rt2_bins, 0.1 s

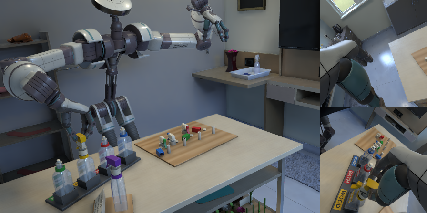R 635 -608 230, -2 -1 -100, 1 100 -1, 17, tips 21 40 152, 34 77 154, 8 78 154. L 544 365 468, 0 0 -100, -100 0 0, 119, tips 21 14 152, 30 -130 154, 6 -130 154. Base. Camera 1637 -1059 656, -72 63 -31, 68 73 -9

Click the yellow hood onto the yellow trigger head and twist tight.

0 128 128 126 128 128 128 250 128 128 128 128 128 128 128 128 128 128 128 128 128 128 128 0 128 128 128 128 128 128 128 128 128 128 128 128
